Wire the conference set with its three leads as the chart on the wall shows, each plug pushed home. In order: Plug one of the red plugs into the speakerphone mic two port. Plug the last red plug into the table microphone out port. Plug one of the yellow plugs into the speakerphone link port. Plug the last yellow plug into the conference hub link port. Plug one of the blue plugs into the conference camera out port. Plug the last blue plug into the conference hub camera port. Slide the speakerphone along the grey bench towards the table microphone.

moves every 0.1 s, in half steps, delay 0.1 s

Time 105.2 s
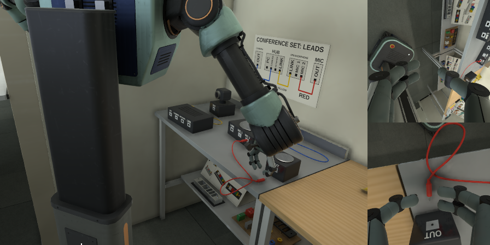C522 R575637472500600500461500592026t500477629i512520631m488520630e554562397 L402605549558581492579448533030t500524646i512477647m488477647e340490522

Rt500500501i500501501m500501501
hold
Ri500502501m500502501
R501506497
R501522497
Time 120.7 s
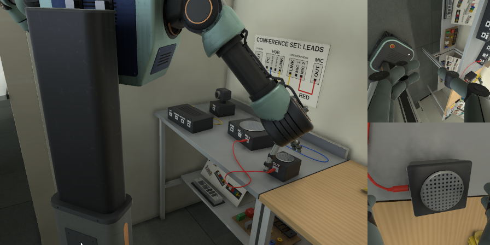C522 R598631483514598510581483556126t500408634i512590636m488590636e562559404 L402605549557581492579448533030t500524646i512477647m488477647e340490522

R498518501
R498514501
R498510501
hold
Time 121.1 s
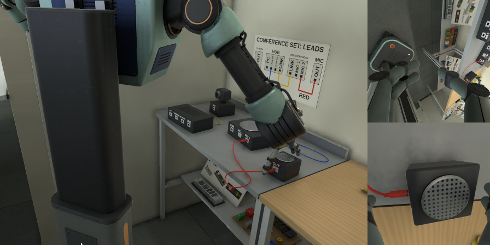C522 R597635484514598510581483556126t500408634i512591636m488590636e559561406 L402605549557581492579448533030t500524646i512477647m488477647e340490522

hold
hold
Rt500504503i500495504m500496503
hold
Rt500504503i500494504
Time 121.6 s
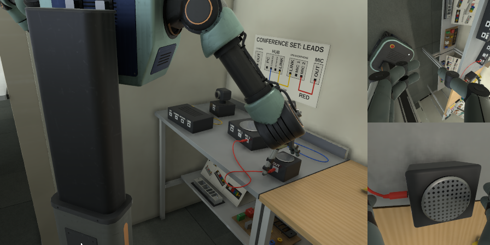C522 R597635484514598510581483556126t500410636i512589638m488589637e559562406 L402605549557581492579448533030t500524646i512477647m488477647e340490522

Rt500504503m500497503
Rt500502501i500497502m500500501
Rt500509504i500491504m500493503
Rt500503501i500498501m500497501
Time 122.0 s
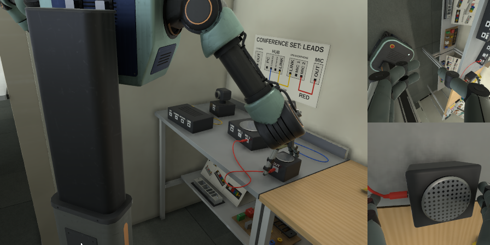C522 R597635484514598510581483556126t500413638i512584641m488586639e559562406 L402605549558581492579448533030t500524646i512477647m488477647e340490522

Rt500509505i500493503m500492504
Rt500515507i500488505m500488505
Rt500521508i500483506m500484506
Rt500497499i500503499m500503499
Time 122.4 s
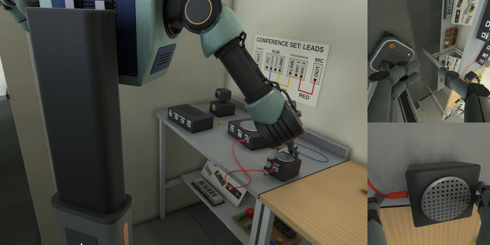C522 R597635484514598510581483556126t500419641i512580642m488580642e559562406 L402605549558581492579448533030t500524646i512477647m488477647e340490522

Rt500494497i500505497m500505498
Rt500494497i500506497m500506498
Rt500496498m500503499
Rt500499500i500501500m500501500
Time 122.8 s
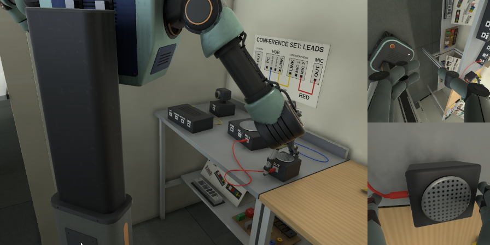C522 R597635484514598510581483556126t500413639i512585640m488586640e559562406 L402605549557581492579448533030t500524646i512477647m488477647e340490522

Rt500501501i500499501m500498501
Rt500502501
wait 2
Rt500510506i500491506m500490506
Rt500503502i500497502m500497502
Rt500511505i500490504m500490504
Rt500522508i500481507m500481507
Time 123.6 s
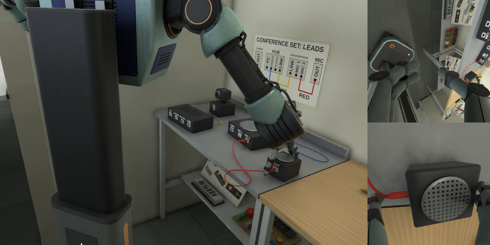C522 R597635484514598510581482556126t500417641i512582643m488582643e559562406 L402605549558581492579448533030t500524646i512477647m488477647e340490522

Rt500529509i500475508m500475508
Rt500528509
Rt500526507
hold
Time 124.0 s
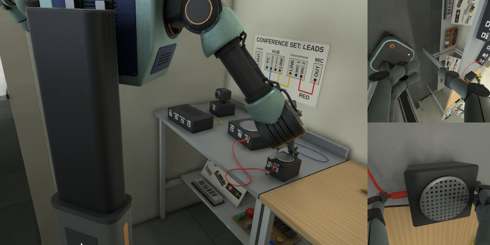C522 R598635484514598510581483556126t500423644i512578644m488578644e559562406 L402605549557581492579448533030t500524646i512477647m488477647e340490522

Ri500478507m500478507
Rt500526507i500477507m500477507
Rt500527507
Rt500529507i500475508m500475508
hold
hold
Rm500474508
Ri500474508
hold
hold
hold
Ri500475507m500475507
Rt500528507
Ri500476507
hold
Rt500529507i500475507
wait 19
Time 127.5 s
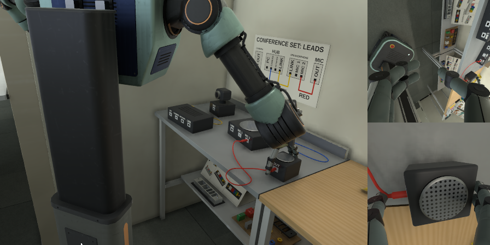C522 R598635484514599510581483556126t500423644i512577645m488577645e559562406 L402605549558581492579448533030t500524646i512477647m488477647e340490522

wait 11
Rm500475508
hold
hold
hold
R499498498
hold
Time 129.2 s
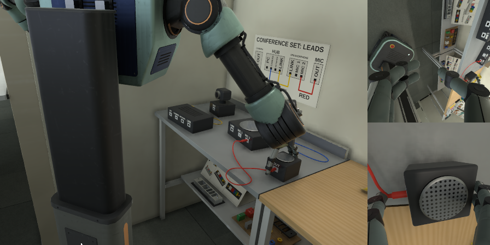C522 R598635484514598510581483556126t500423644i512577645m488578645e559562406 L402605549558581492579448533030t500524646i512477647m488477647e340490522

hold
Ri500476507
R499498498500500500500
hold
hold
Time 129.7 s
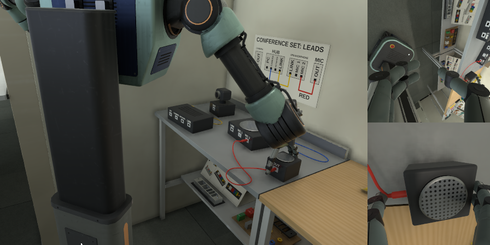C522 R598634484514599510581483556126t500423644i512577645m488577645e559562407 L402605549557581492579448533030t500524646i512477647m488477647e340490522

hold
Rt500528508i500477507m500477507
Rt500515505i500488504m500487504
Rt500496498i500504497m500504497
Rt500487491i500514491m500513491
Rt500486490i500515490m500514490
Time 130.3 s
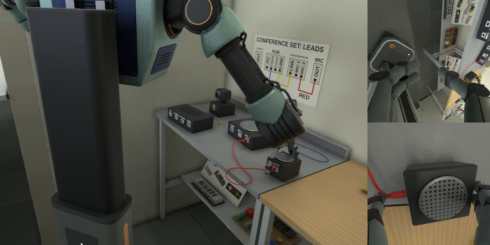C522 R598635484513599510581484556126t500420643i512579644m488579644e559562407 L402605549557581492579448533030t500524646i512477647m488477647e340490522

Rt500487490m500512492
Rt500495496i500505496m500505496
Rt500499499i500501499m500501499
Rt500502501
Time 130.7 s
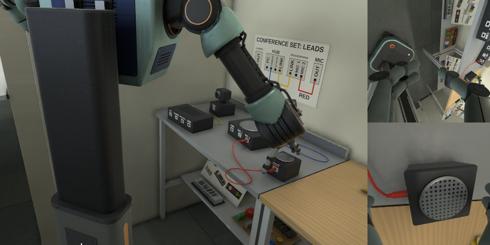C522 R598634484514599510581483556126t500407633i512592635m488591635e559562407 L402605549558581492579448533030t500524646i512477647m488477647e340490522

hold
Rt500501501
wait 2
R498492496
R497484495
R497472495
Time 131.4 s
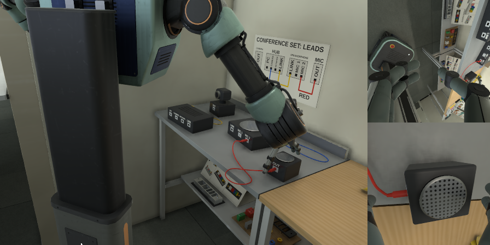C522 R598633484514599510581483556126t500408634i512592635m488591635e559561406 L402605549557581492579448533030t500524646i512477647m488477647e340490522

R497462495
R497454495
R492448493
R485444487500500500500
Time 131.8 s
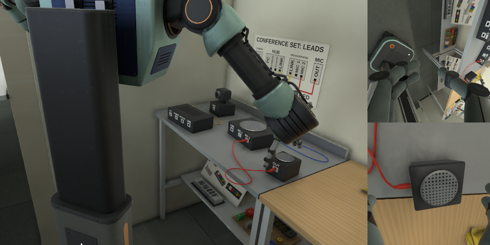C522 R597625483514599510581483556126t500408634i512592635m488591635e564556403 L402605549558581492579448533030t500524646i512477647m488477647e340490522

R480442485
R482454486
R488470488
R493484494
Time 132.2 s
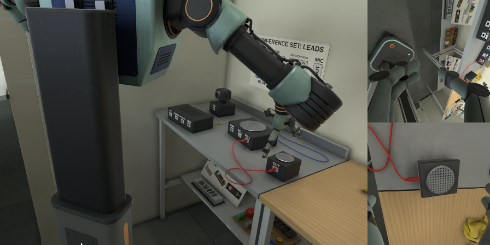C522 R593615481514598510581482556126t500408634i512592635m488591635e571545398 L402605549558581492579448533030t500524646i512477647m488477647e340490522

hold
R499498498
hold
Ri500499501
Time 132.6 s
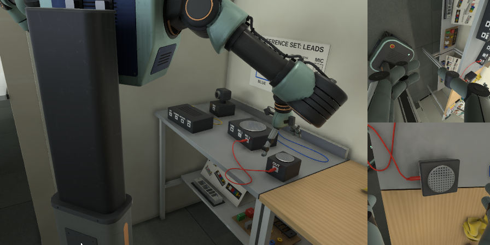C522 R593613481514599510581483556126t500408634i512592635m488591635e573543397 L402605549557581492579448533030t500524646i512477647m488477647e340490522

Rt500502502i500497502m500498502
Rt500507506i500492506m500492506
Rt500513509i500487509m500487509
Rt500514509i500486509m500485509
Ri500489507
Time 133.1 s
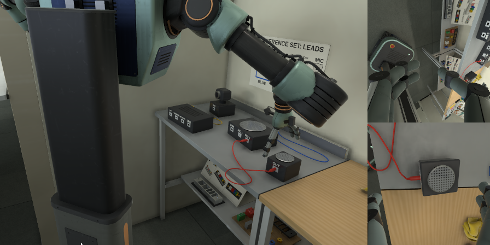C522 R593613481514599510581483556126t500417641i512583642m488582642e573542397 L402605549557581492579448533030t500524646i512477647m488477647e340490522

Rt500506503m500494504
hold
Rm500499501
R499498498500496500500t500504500i500495500m500495500
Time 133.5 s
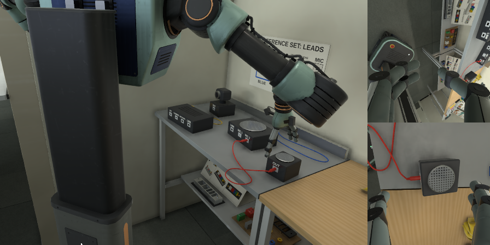C522 R593613481514599510581483556126t500425646i512574647m488575647e573542397 L402605549557581492579448533030t500524646i512477647m488477647e340490522

R496500500497482499500t500512500i500488500m500488500
R493504503492464497500m500489500
R488504508490444498500t500510499i500490499m500489499
R483504510488430499500t500507499i500490499m500489499
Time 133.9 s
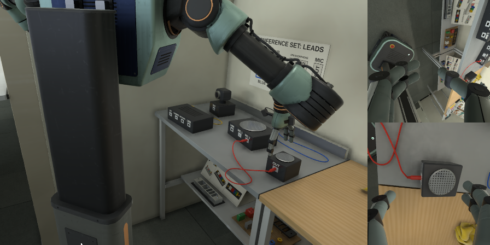C522 R592614481513599509569484571109t500436646i512563647m488563647e572545398 L402605549557581492579448533030t500524646i512477647m488477647e340490522

R481506511487426500500t500506500i500489500m500489500
R479506512487426500500t500505500i500488500m500488500
R477504513489426501500t500506500i500488500m500487500
R476502514490426502500t500507500i500488500m500488500
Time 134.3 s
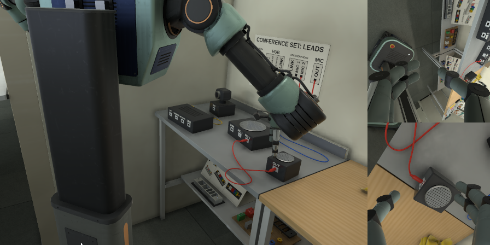C522 R588616484509599506521492598088t500444646i512549647m488549647e567553402 L402605549557581492579448533030t500524646i512477647m488477647e340490522

R474502515490424502500t500508500i500488500m500488500
R473500517491426504500t500509500i500488500m500488500
R471500518492426506500t500509500i500488500m500488500
R473498517494428505500t500509500i500488500m500488500
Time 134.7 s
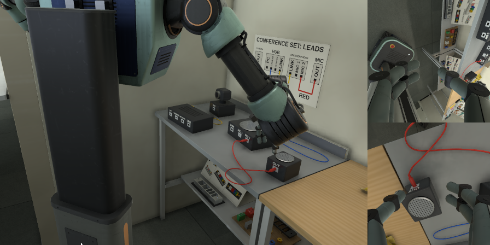C522 R582616488504600502466499594064t500453646i512535647m488534646e561561408 L402605549557581492579448533030t500524646i512477647m488477647e340490522

R477498513495444504500t500509500i500489500m500489500
R485498509497462504500t500512500i500495500m500495500
R493498503499480503500t500512500i500495500m500496500
R497498499500494500500t500512500
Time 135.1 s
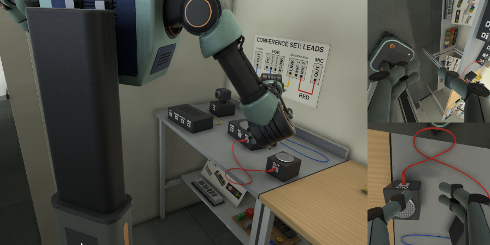C522 R577616491500600500434500575041t500466646i512525647m488524647e557565414 L401605549558581492579448533030t500524646i512477647m488477647e340490522

Rt500502499i500497499m500497499
Rt500509497i500491498m500491498
Rt500502500i500499500m500499500
Rt500510498i500494499m500495499 B503499505
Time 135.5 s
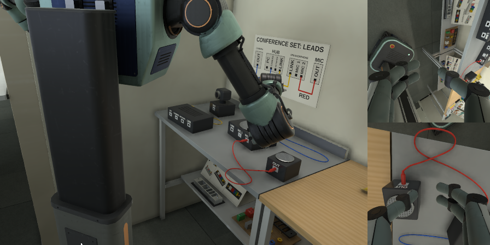C522 R577616491500600500433500574026t500475644i512518646m488518645e556566414 L402605549558581492579448533030t500524646i512477647m488477647e340490522

Rt500500501i500504501m500504501 B509497515
Rt500500501m500504501 B515495526
B521493536
B527491546
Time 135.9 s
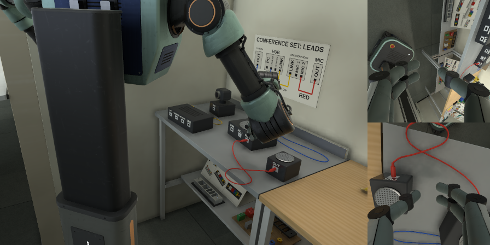C522 R576616501500600500429500571026t500477645i512520646m488521646e559566422 L398604550558581495577448537030t500524646i512477647m488477647e339489520

B533490555
B537489562
B541488568
B543488574
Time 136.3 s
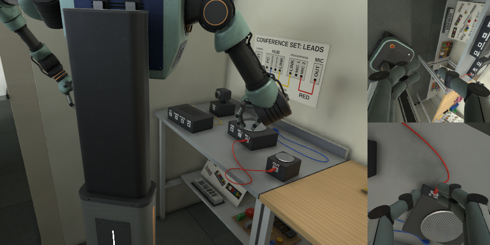C522 R572616535500600500418500558028t500477645i512522647m488522647e568566451 L388604552558581505569448550030t500524646i512477647m488477647e335489513

B546488578
B547487580
B547487579
B546487579
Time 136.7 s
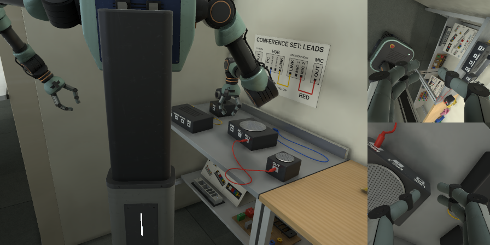C522 R556616578500600500407500537028t500477645i512522647m488522647e571566494 L373605552555581518556448565030t500524646i512477647m488477647e330490501

B545487577
B543488573
B539489566
B536490561
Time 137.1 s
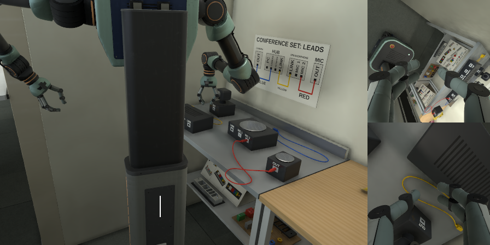C522 R531616614500600500401500515028t500477645i512522647m488522647e565566537 L359605548550581530540448575030t500524646i512477647m488477647e329490489

B532490554
B526492545
B520493534
B514495524
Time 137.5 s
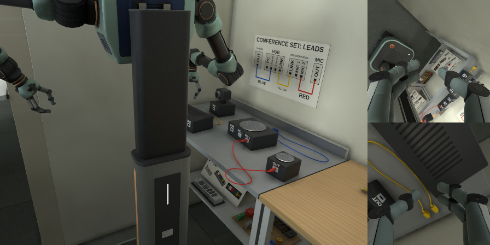C522 R510616636500600500400500500028t500477645i512522647m488522647e555566566 L350605544545581537528448581030t500524646i512477647m488477647e329490480

B508497514
hold
hold
hold
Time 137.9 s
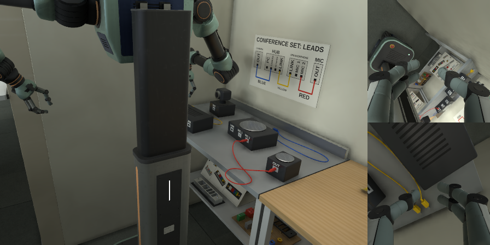C522 R505616640500600500400500496028t500477645i512522647m488522647e551565575 L348605542543581539525448581030t500524646i512477647m488477647e330490477

hold
R501500502
hold
hold
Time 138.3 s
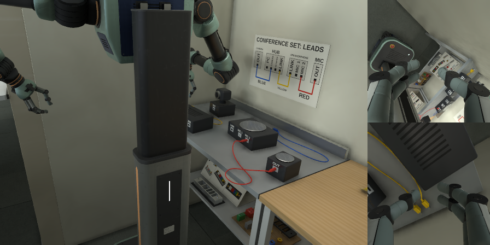C522 R505616640500600500400500497028t500477645i512522647m488522647e551566575 L348605542543581539525448581030t500524646i512477647m488477647e330490477

hold
hold
R507488523500486500500
R509482553502470499500
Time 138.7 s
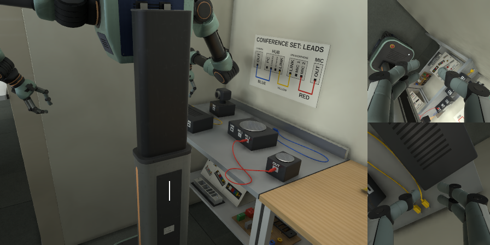C522 R505616640500600500400500495028t500477645i512522647m488522647e551566575 L348605542543581539525448581030t500524646i512477647m488477647e330490477

R512500576506462490500
R512528583514460482500
R506556559519464474500
R502574532521468466500
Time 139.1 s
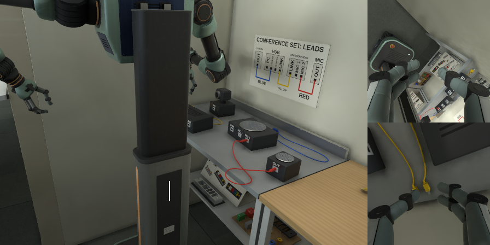C522 R508619656508599507406510468028t500477645i512522647m488522647e542567582 L348605543543581539525448582030t500524646i512477647m488477647e330490478

R493576512521466459500
R486564502518466458500
R483544497512470465500
R488526497508478474500
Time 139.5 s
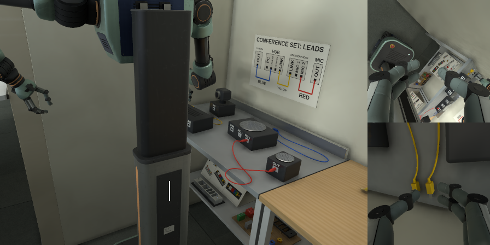C522 R506634660531592524423539450028t500477645i512522647m488522647e525575575 L348605542543581539525448581030t500524646i512477647m488477647e330490477

R495512498
R499504498
hold
hold
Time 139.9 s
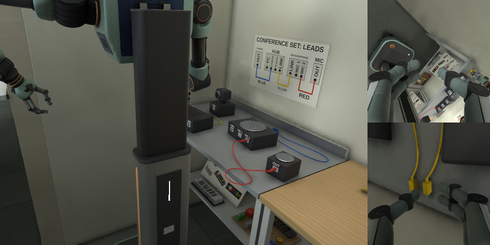C522 R505636660537588528430547446028t500477645i512522647m488522647e519577572 L348605542543581539525448581030t500524646i512477647m488477647e330490477

R505508502497498504500t500504500i500496500m500496500
R510518506494496507500t500505500i500495500m500495500
R511524508494496510500t500505500i500495500m500495500
R510524506494498507500t500501500i500499500m500499500
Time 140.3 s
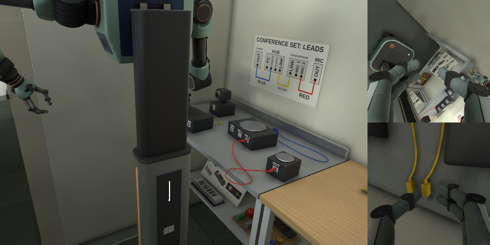C522 R505639661534590527430543443021t500481645i512518647m488518647e520576573 L348605542543581539525448581030t500524646i512477647m488477647e330490477

R506518504t500507498i500495499m500495499
R504512498t500502500i500498500m500498500
R501508497501500502500t500507498i500494498m500494498
R501504497t500498501i500501500m500501500
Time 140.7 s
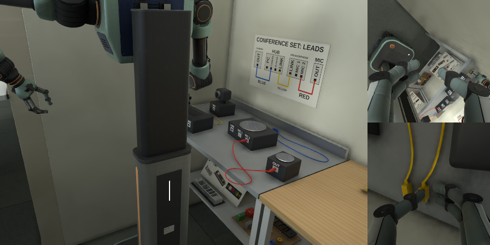C522 R506643661531591525429540442013t500485645i512515646m488515646e520575575 L348605542543581539525448581030t500524646i512477647m488477647e330490477

Ri500501501m500501501
Ri500502501
hold
Rt500499501
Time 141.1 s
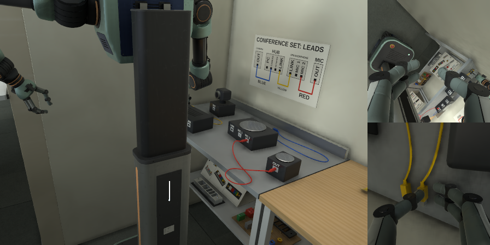C522 R506643661531592526429540442014t500484645i512515647m488516647e520575575 L348605542543581539525448581030t500524646i512477647m488477647e330490477

R504502498
hold
hold
R508504503501500497500
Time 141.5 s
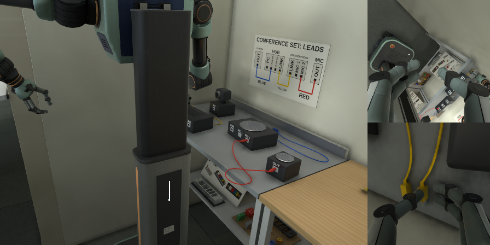C522 R506643661531591526429540442015t500484646i512515647m488516647e520575575 L348605542543581539525448581030t500524646i512477647m488477647e330490477

R511504506503500496500
R512504507
R514502507498500501500
R514502507494500507500
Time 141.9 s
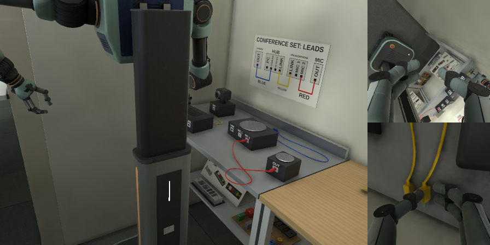C522 R507643663533591527430542443015t500484646i512515647m488516647e520575575 L348605542543581539525448581030t500524646i512477647m488477647e330490477

R515504508492500511500
R515506508489500514500
R514506507486500518500
R514506507482500522500t500501500
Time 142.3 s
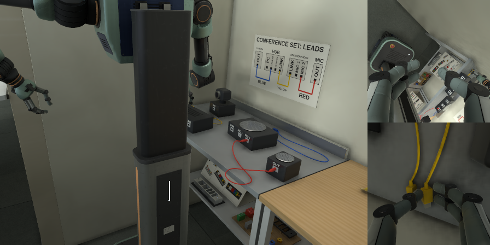C522 R510643664525594521427533441016t500482646i512515647m488516647e524573579 L348605542543581539525448581030t500524646i512477647m488477647e330490477

R512508507479500525500
R513504509478500528500
R512504507478500528500t500501499
R509502505484500518500
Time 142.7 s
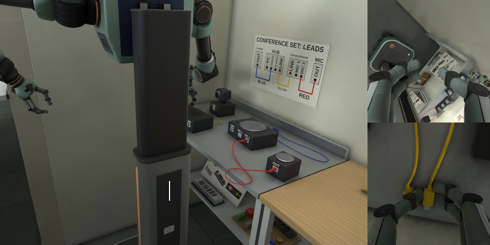C522 R512645666507600506423509437015t500483646i512515646m488515647e528569587 L348605542543581539525448581030t500524646i512477647m488477647e330490477

Rt500501499
Rt500501500
Rm500499500
Rt500501500
